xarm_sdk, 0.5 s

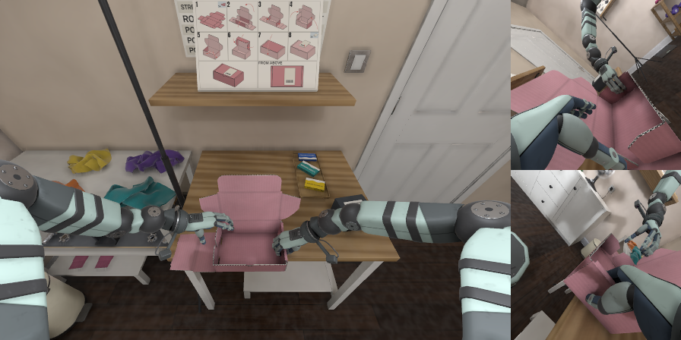R 436 -101 812, 1 8 -100, 0 100 8, 7, tips 13 39 103, 18 58 104, 3 59 104, -10 60 101. L 457 121 892, 6 -35 -93, -32 88 -35, 81, tips 13 11 103, 18 -89 104, 3 -90 105, -11 -90 103. Base. Head 0 42. Camera 137 0 1455, 74 0 -67, 0 -100 0
right.set_servo_cartesian([435.5, -100.7, 812.4, 175.2, 0.4, 180.0])
right.set_gripper_position(73)
right.move_thumb(12.9, 39.1, 102.6)
right.move_index(17.5, 58.2, 103.9)
right.move_middle(3.3, 59.1, 104.2)
right.move_ring(-9.7, 59.5, 100.9)
left.set_servo_cartesian([457.5, 120.6, 892.3, -159.3, -3.3, -161.0])
left.set_gripper_position(850)
left.move_thumb(13.0, 10.5, 103.2)
left.move_index(17.8, -89.2, 104.2)
left.move_middle(3.3, -89.6, 105.4)
left.move_ring(-10.9, -90.0, 102.5)
base.move(0.0, 0.0, 0.0)
head.move(0.1, 41.9)

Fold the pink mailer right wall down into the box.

right.set_servo_cartesian([435.5, -102.0, 808.4, 175.6, 0.1, 179.8])
right.set_gripper_position(3)
right.move_thumb(15.1, 59.7, 91.3)
right.move_index(17.2, 45.5, 100.3)
right.move_middle(3.4, 54.4, 103.2)
right.move_ring(-10.5, 58.0, 101.0)
left.set_servo_cartesian([453.5, 124.8, 900.5, -147.8, -26.3, -150.2])
left.move_thumb(13.1, 10.8, 103.5)
left.move_index(17.7, -88.8, 104.6)
left.move_middle(3.3, -89.3, 105.3)
left.move_ring(-10.8, -90.0, 102.6)
base.move(0.1, 0.0, 0.0)
